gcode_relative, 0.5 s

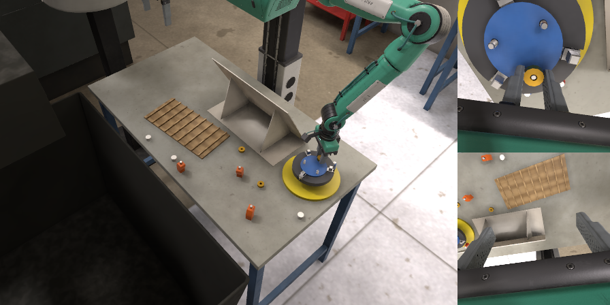R 501 5 1400, 0 0 -100, 0 -100 0, 110. L 216 547 954, 0 0 -100, -48 -87 0, 25. Base. Camera 1043 1001 2023, -42 -50 -76, -76 65 -1

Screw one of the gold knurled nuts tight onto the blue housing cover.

T2 G91 G1 X0.4 Y0.1 Z-0.2 A-0.2 B-0.1 C6.2 S40.2
